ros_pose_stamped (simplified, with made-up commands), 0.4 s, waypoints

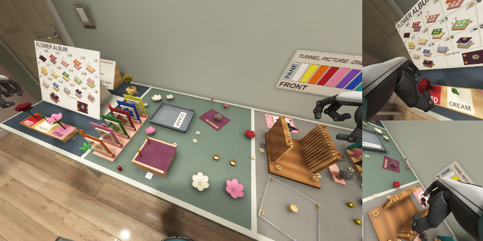R 500 -329 182, 0 0 -100, 97 22 0, 38, tips 15 11 114, 15 83 115, 6 44 74. L 478 722 134, 2 -3 -100, -86 -51 0, 31, tips 16 -16 107, 16 -79 108, 6 -43 74. Base. Head 11 46. Camera 197 15 448, 68 13 -72, 19 -98 0
right_pose: {position: {x: 0.4995, y: -0.3290, z: 0.1824}, orientation: {x: -0.623, y: -0.782, z: 0.003, w: 0.000}}
right_gripper: {position: 0.0376}
right_thumb: {thumb_x: 0.0150, thumb_y: 0.0107, thumb_z: 0.1136}
right_index: {index_x: 0.0150, index_y: 0.0828, index_z: 0.1148}
right_middle: {middle_x: 0.0064, middle_y: 0.0439, middle_z: 0.0740}
left_pose: {position: {x: 0.4778, y: 0.7215, z: 0.1343}, orientation: {x: 0.868, y: -0.496, z: 0.015, w: 0.007}}
left_gripper: {position: 0.0306}
left_thumb: {thumb_x: 0.0156, thumb_y: -0.0156, thumb_z: 0.1070}
left_index: {index_x: 0.0160, index_y: -0.0789, index_z: 0.1080}
left_middle: {middle_x: 0.0062, middle_y: -0.0434, middle_z: 0.0740}
base: {forward: 0.0000, left: 0.0000, turn_left: 0.000}
head: {pan: 0.191, tilt: 0.804}

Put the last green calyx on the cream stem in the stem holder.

right_pose: {position: {x: 0.4993, y: -0.3291, z: 0.1825}, orientation: {x: -0.623, y: -0.782, z: 0.003, w: 0.000}}
right_gripper: {position: 0.0371}
right_thumb: {thumb_x: 0.0149, thumb_y: 0.0106, thumb_z: 0.1136}
right_index: {index_x: 0.0150, index_y: 0.0828, index_z: 0.1156}
right_middle: {middle_x: 0.0064, middle_y: 0.0439, middle_z: 0.0738}
left_pose: {position: {x: 0.4348, y: 0.5638, z: 0.1352}, orientation: {x: 0.772, y: -0.636, z: 0.006, w: 0.004}}
left_thumb: {thumb_x: 0.0155, thumb_y: -0.0155, thumb_z: 0.1068}
left_index: {index_x: 0.0160, index_y: -0.0790, index_z: 0.1080}
left_middle: {middle_x: 0.0062, middle_y: -0.0435, middle_z: 0.0741}
